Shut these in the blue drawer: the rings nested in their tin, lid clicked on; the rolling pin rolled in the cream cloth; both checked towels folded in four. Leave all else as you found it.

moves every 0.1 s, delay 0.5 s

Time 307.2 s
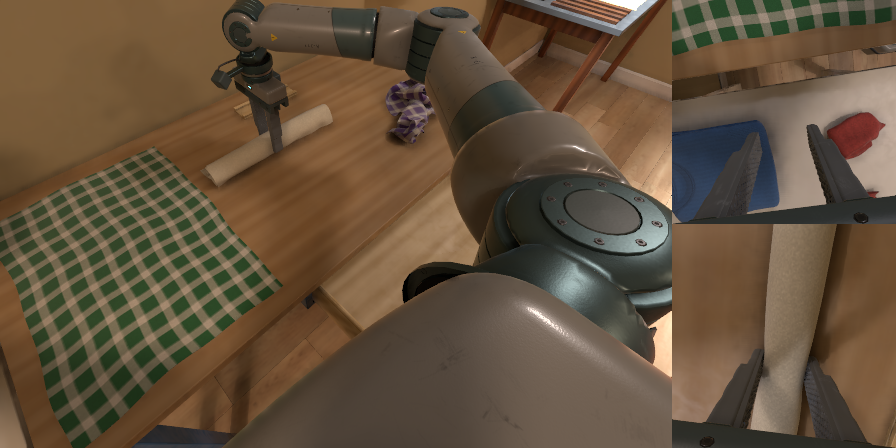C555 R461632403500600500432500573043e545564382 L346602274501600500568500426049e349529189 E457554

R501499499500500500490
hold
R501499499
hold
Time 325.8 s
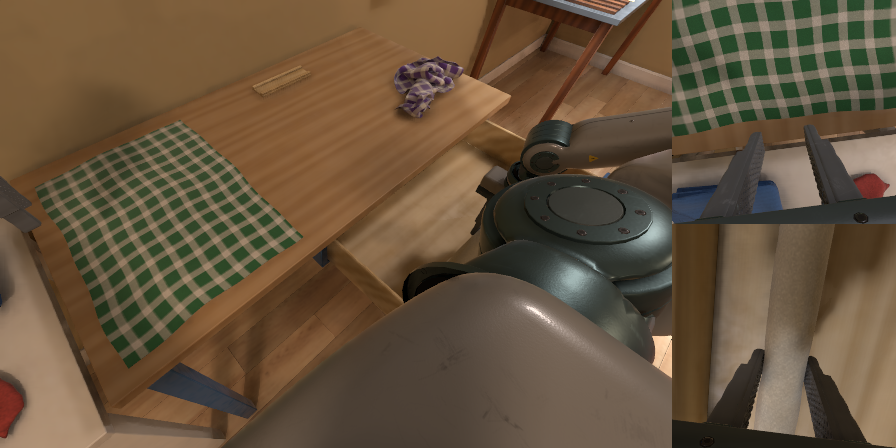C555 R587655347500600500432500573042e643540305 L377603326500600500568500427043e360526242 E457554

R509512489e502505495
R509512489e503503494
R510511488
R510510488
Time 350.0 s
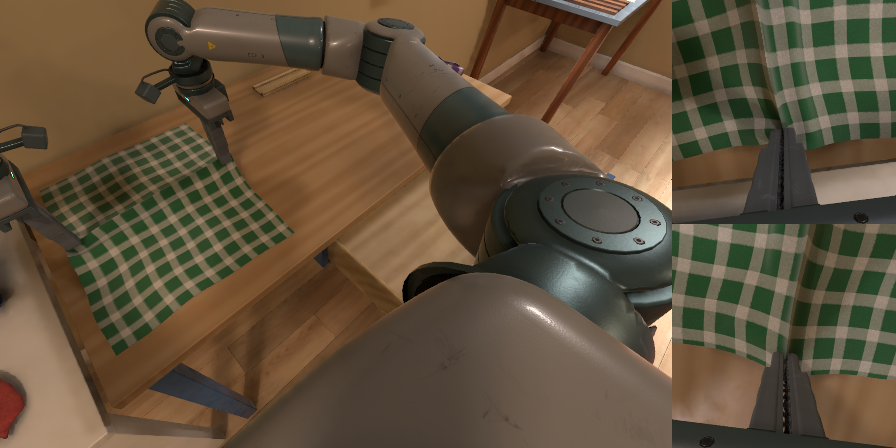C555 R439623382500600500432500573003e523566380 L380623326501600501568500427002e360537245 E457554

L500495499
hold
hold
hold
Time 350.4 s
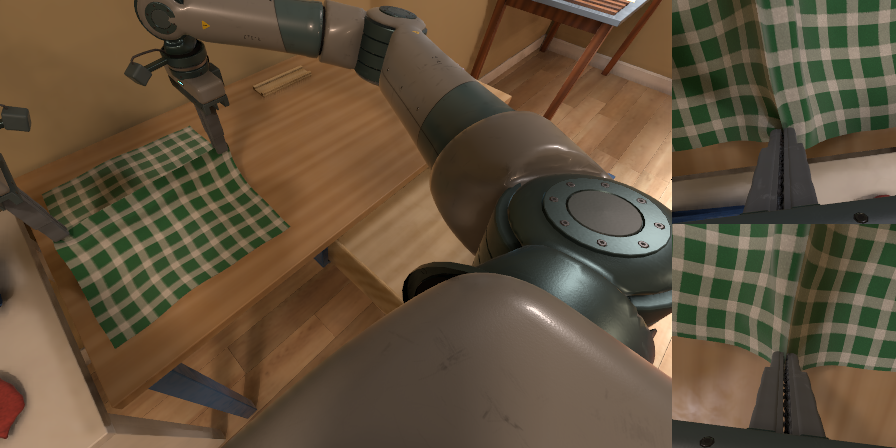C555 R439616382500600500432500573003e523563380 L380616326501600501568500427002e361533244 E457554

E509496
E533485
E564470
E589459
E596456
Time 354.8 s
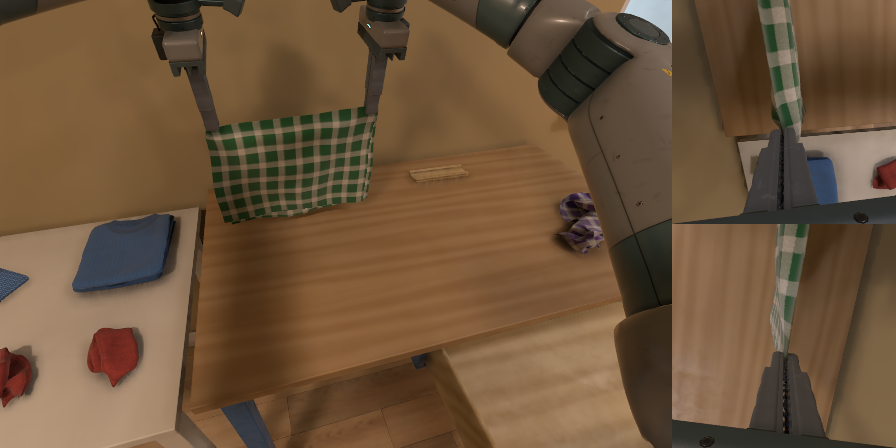C542 R520567416495599515476484596003e580529348 L442567396496599516524516404002e405514310 E486541

hold
hold
hold
hold
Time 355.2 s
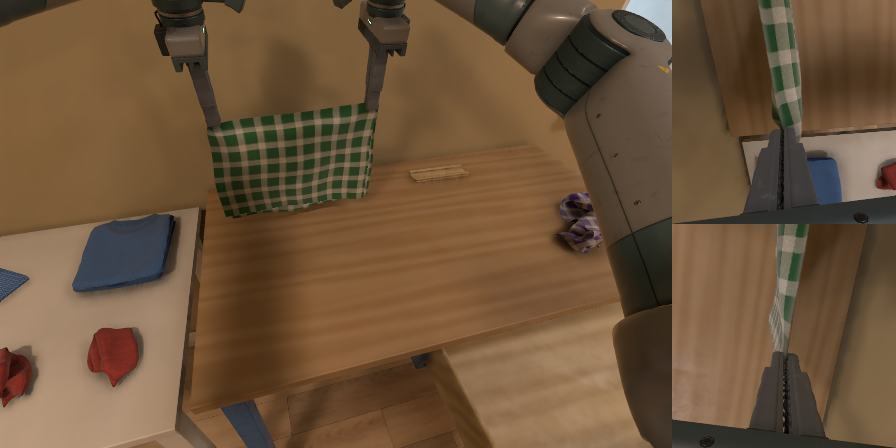C542 R520567418495599516475483595003e579528349 L442567398496599516524517404002e407514311 E486541

hold
hold
hold
R500499496 L500499496
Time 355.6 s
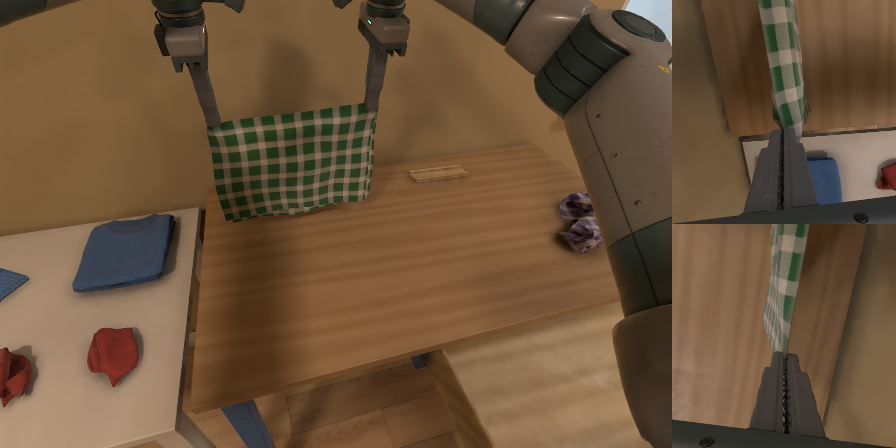C542 R520567418496599516475483595003e579529349 L442567398496599516524517404002e407514311 E486541

R501499493 L501499493
R503499487 L502498487
R505498481 L504498480
R507498473499501499500 L506498473499500500500
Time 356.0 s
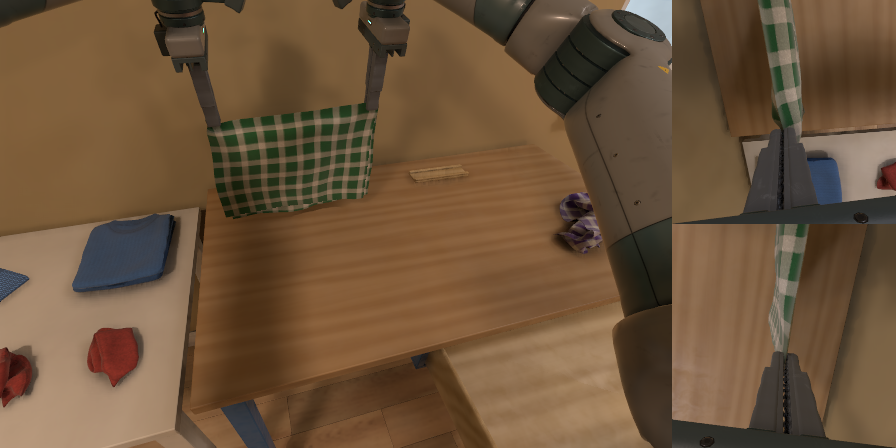C542 R520567418496599516475483595003e579529349 L442567398496599516524517404002e407514311 E486541

R509498467498500499500 L508499466498500499500
R511498461e525495492 L510499461497500499500
R512499457497500499500e528491489 L512500456497500499500
R513499454 L512499454497500499500
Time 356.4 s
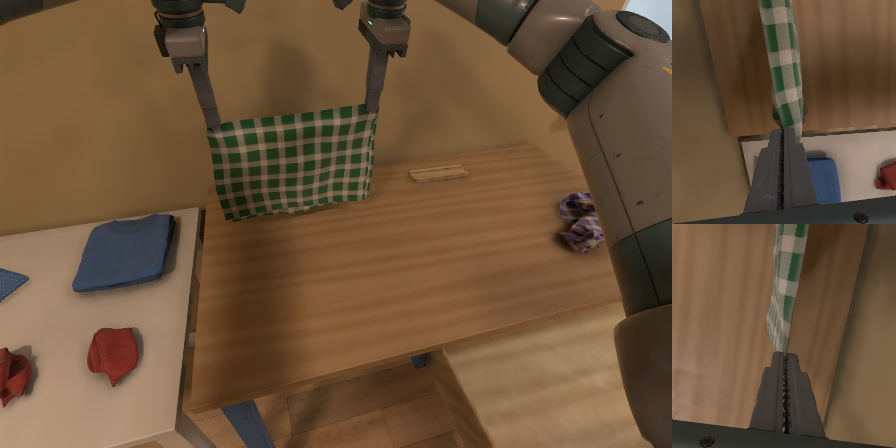C542 R520567416496599516475483595003e580529348 L442567396496599516524517404002e406514310 E486541

R514499453497500499500 L512499453497500500500
R513499453497500499500e526492487 L512499453497500499500e487491487
R513500454496500499500e525489485 L512500453496500500500
R513500453496500499500 L512500453496500499500
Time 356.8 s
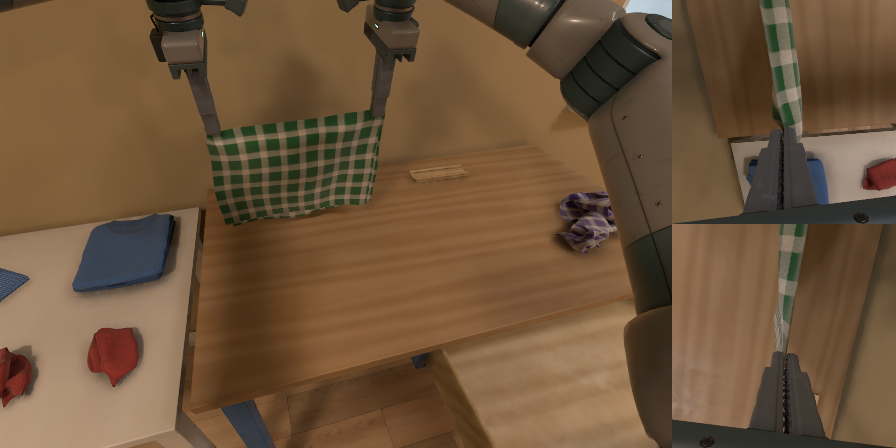C542 R523567407496599515476484596003e588529346 L445567387496599516524516404002e399511306 E486541

R513500453496500499500 L512500452
R513500453 L512501453497500499500
R513500453497500499500 L512501453497500500500
R513501453497500499500 L512502453496500500500
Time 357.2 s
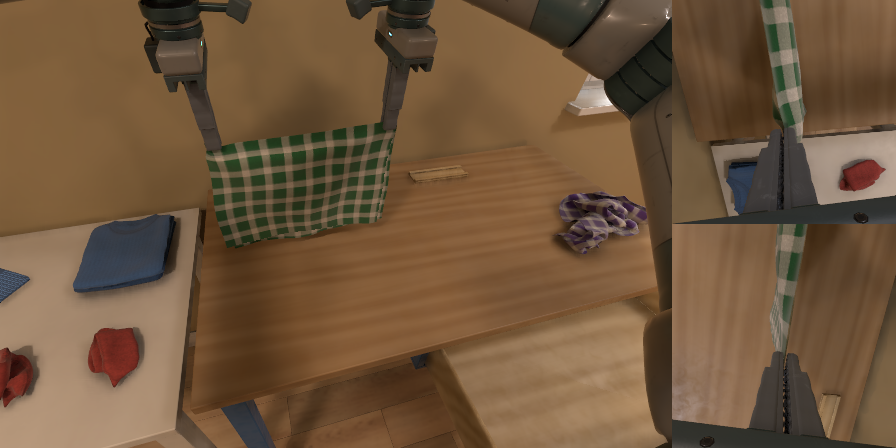C541 R527567392497599513475487596003e600525341 L449567371497599513524513404002e392508300 E486541

R513501453496500499500 L513502453
R513502453e518500489 L513503453496500499500
R513502454496500499500e518499488 L512503453
R513503453 L512503453497500499500
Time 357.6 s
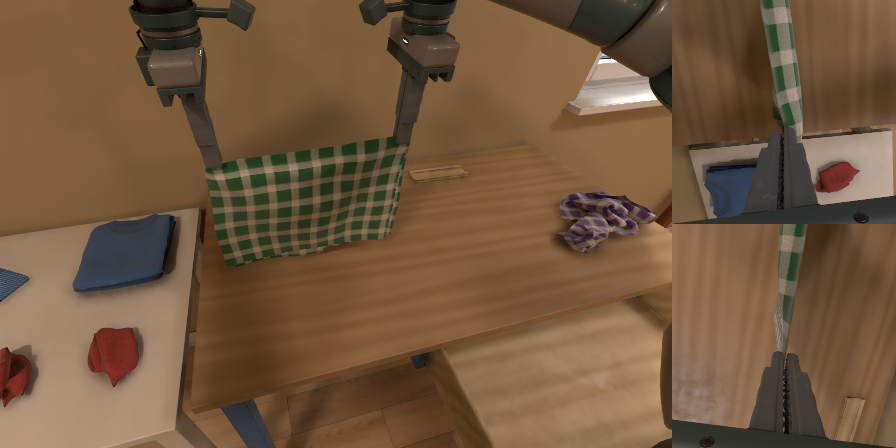C541 R531567377498599510475490596003e608524336 L453567357498599510524510404002e388505296 E486541

R513503453497500499500 L512503453497500499500e497492492
R513503453497500499500 L512503453496500499500
R513503454496500499500 L512503454
R512503456 L511503456497500500500
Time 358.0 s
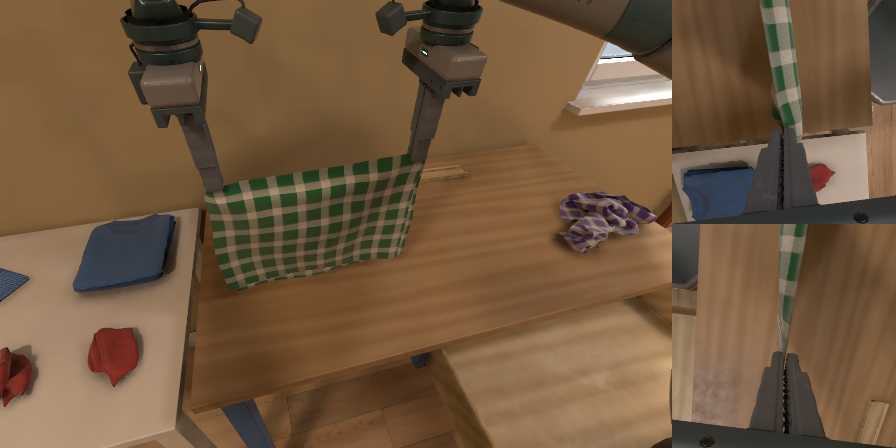C541 R535568363498600507475493597003e615525332 L457568343498600507524507403002e385503293 E486541

R511503459497500499500 L510503459497500500500
R510502464 L509503464
R508502471497500499500 L507503470497500499500
R505501479 L505502478
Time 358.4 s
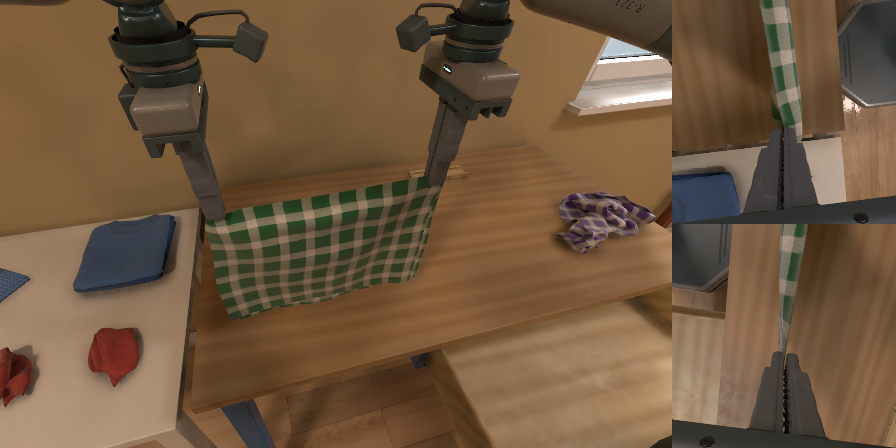C541 R539570350499600505475495597003e620525329 L461570330499600505524505403002e384501291 E486541

R503500485 L503501485e501497498
R501500492 L501501491
R500501497 L500502497
R499504502499500499500 L498504502
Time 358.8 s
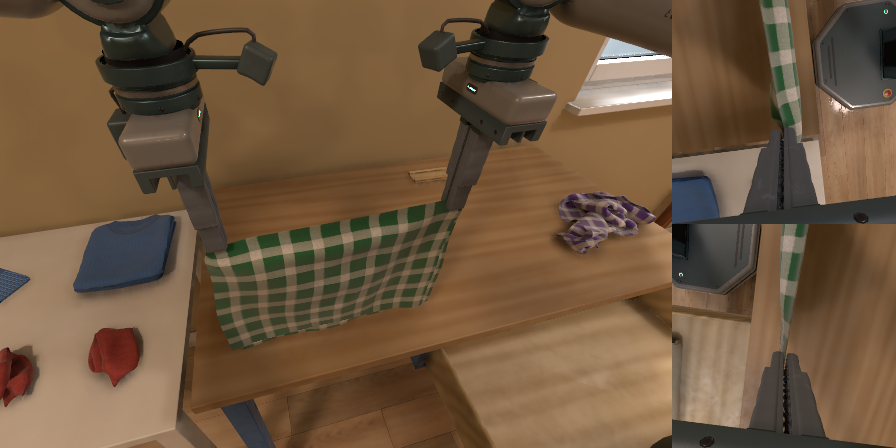C541 R543571336499600502475498597003e625526325 L465571316500600502524502403002e384499289 E486541

R498507506e497501503 L497507506499500500500
R497510510499500499500 L496510510
R496512513499500499500 L495512513498500500500
R495515516498500499500 L494515516498500500500
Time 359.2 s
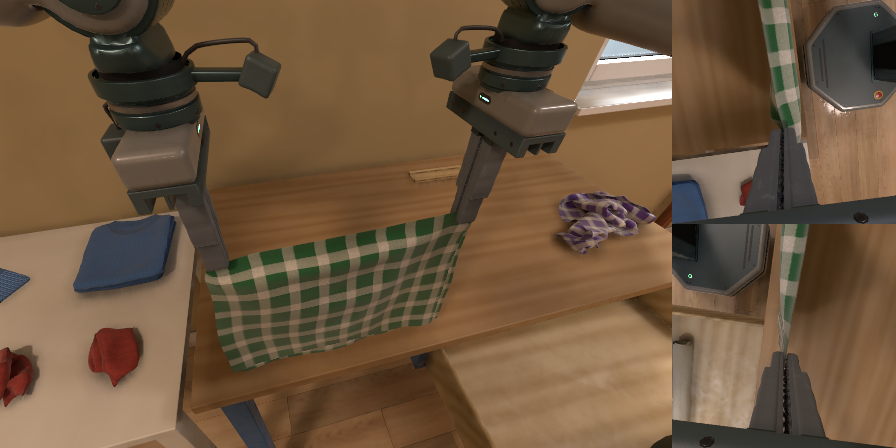C541 R544572332499600500475500597003e626526324 L466572312500600500524500403002e384498289 E486541

R494518520 L493518519498500500500
R493521523498500499500 L493521522498500500500
R493522524498500499500 L492523524498500499500
R493523525498500499500 L492524525498500499500
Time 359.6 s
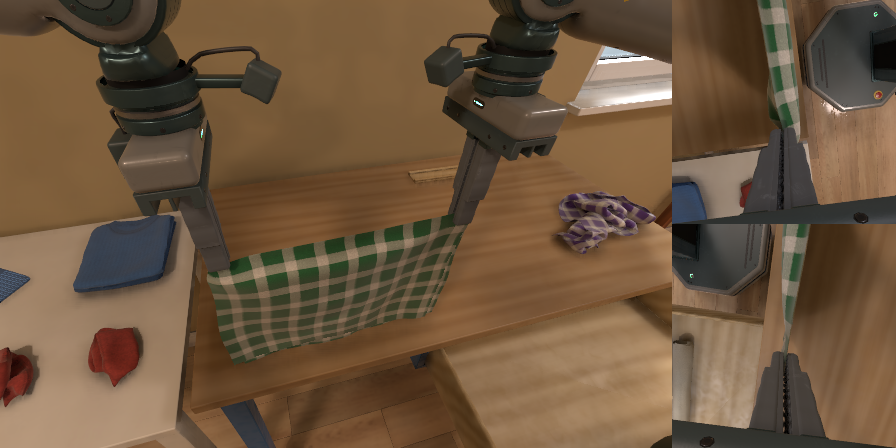C541 R544574334500600499475501597003e625526325 L466574314501600499524499403002e384500290 E486541

R493523526498500499500 L492524526498500499500
R493524525498500499500 L492524525498500500500
R493524526498500499500 L492524526498500500500e503520513
R493524526498500499500 L492524525497500500500e503520512
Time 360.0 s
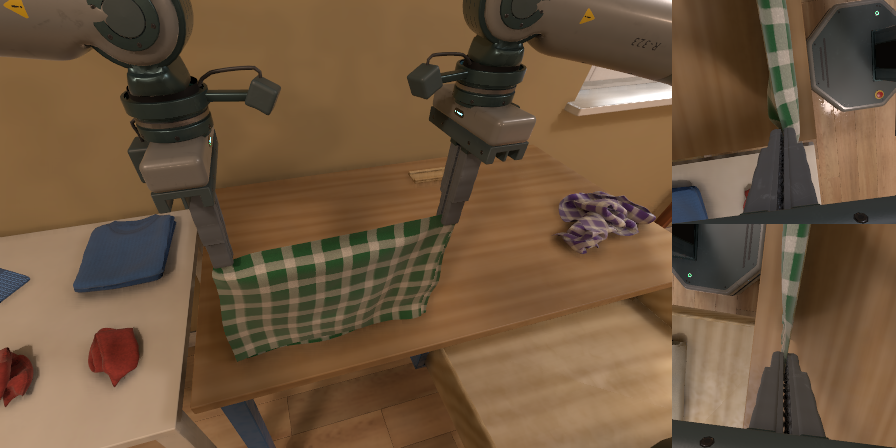C541 R542580341501600496475504597003e622531329 L464580321501600496524496403002e384507295 E486541

R493524526498500499500e486510512 L492524526e504520512
R493524526498500499500 L492524526498500499500e504522513
R493524526498500499500 L492524526498500499500e505521513
R493523525498500499500 L492524526498500499500
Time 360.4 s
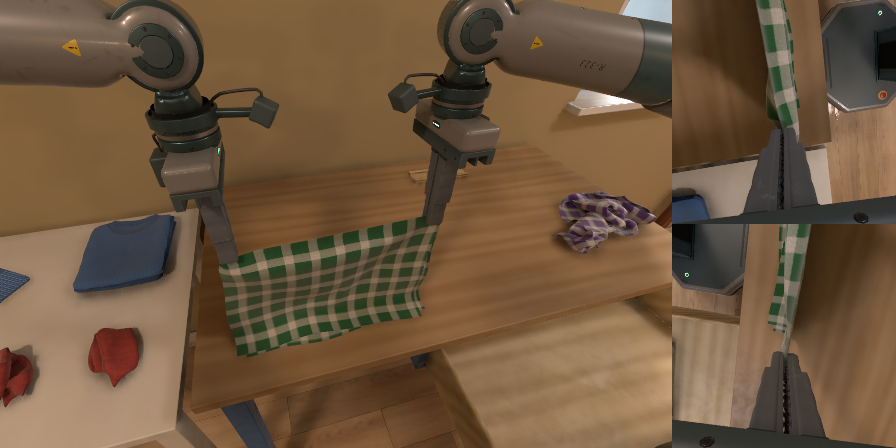C541 R540588350502600493475507597003e619535333 L462588329502600493524493403002e384514299 E486541

R492524525498500499500 L492524526498500500500
R492523526498500499500 L491524526498500500500
R493524526498500499500 L492524525498500500500
R493523526498500499500 L492524526498500499500
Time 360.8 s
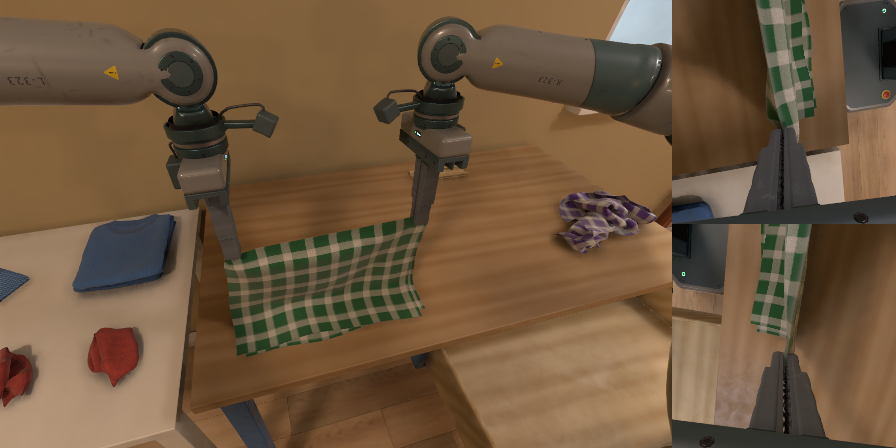C541 R538596358503599490475511596003e614538336 L459596338503599490524490404002e385520302 E486541

R493524526 L492524526498500499500
R493523526498500499500 L492524526498500499500
R493524526498500499500 L492524526498500500500
R493524526498500499500 L492524526498500500500
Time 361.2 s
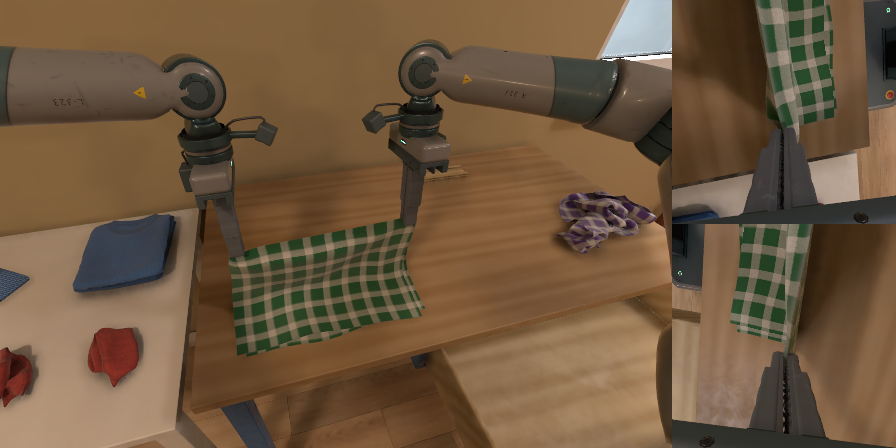C541 R535604367504599486476514596003e609542340 L457604347503599487524486404002e387527306 E486541

R493524526498500499500 L492524526498500500500
R493523526 L492524525497500500500
R493523526498500499500 L492524526
R493523526 L492524526498500499500
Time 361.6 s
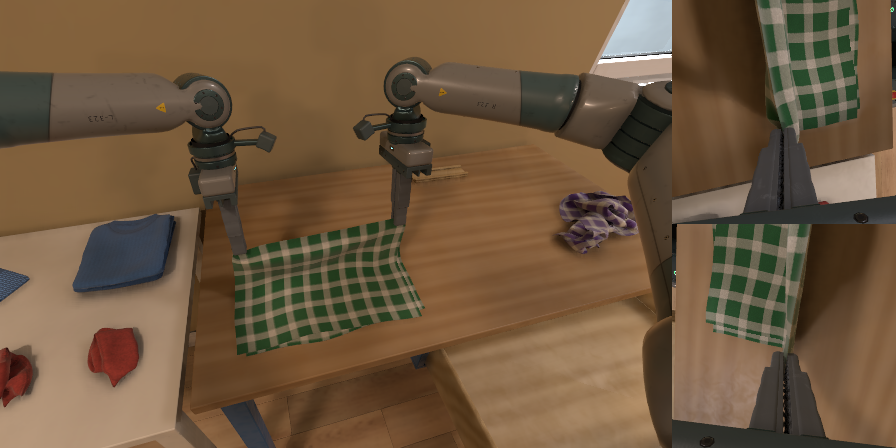C541 R533612376504598483476517595003e603547344 L455612355505599484524483404002e390534310 E486541

R493523526498500499500 L492523526498500499500
R493523525498500499500 L492522524498500499500
R493521524 L493521523498500500500
R494519521499500499500 L494519521
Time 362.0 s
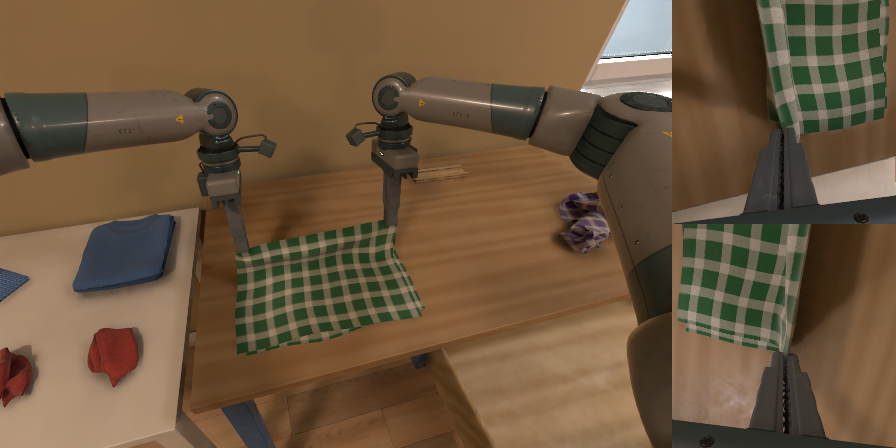C541 R531620384505598480476520595003e596551347 L453620364505598480524480405002e395541314 E486541

R495516518499500499500 L495517518499500500500
R496513514 L495513515499500500500
R496510511 L496510511
R498506508500500500500 L497507508
